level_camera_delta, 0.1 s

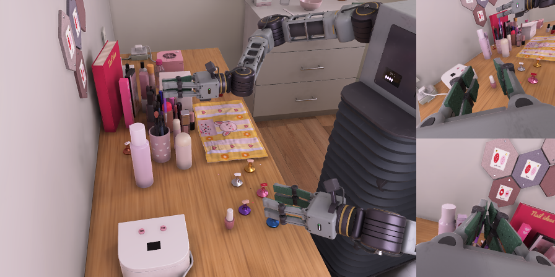R -116 536 960, -98 0 -19, -19 1 98, 6. L 164 627 587, -80 23 55, 56 0 83, 44. Camera 1520, 0 60 80, 100 -1 0

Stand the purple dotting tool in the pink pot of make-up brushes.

R500510500500500500497 L500500500
